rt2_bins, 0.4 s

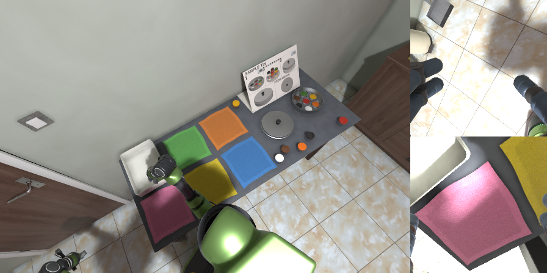R 500 -249 971, 0 0 -100, -82 -57 0, 126, tips 0 -75 146, 12 74 147, -12 74 147. L 634 336 880, 28 42 -87, -2 -90 -44, 75, tips 0 47 145, 12 -46 147, -12 -46 147. Base. Camera 78 -217 1980, 34 -31 -89, -80 -59 -10

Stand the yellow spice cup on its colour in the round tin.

0 128 128 128 128 128 128 0 128 128 128 128 128 128 128 128 128 100 129 140 107 128 177 103 128 128 128 128 128 128 128 128 128 128 128 128
